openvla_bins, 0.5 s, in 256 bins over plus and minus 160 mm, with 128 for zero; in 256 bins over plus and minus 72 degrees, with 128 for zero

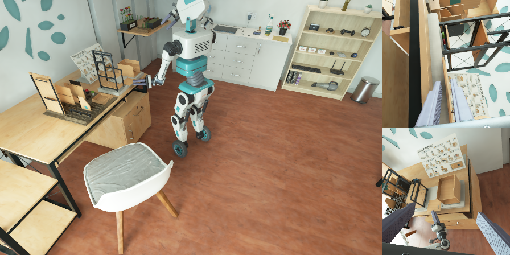R -258 -995 2136, -75 61 26, 28 -7 96, 128. L -572 -453 2197, -98 10 -18, 4 -77 -64, 19. Base. Camera 1840, 4 -77 -64

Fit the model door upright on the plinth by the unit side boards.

128 128 128 128 128 128 255 126 128 128 128 128 128 0 128 128 128
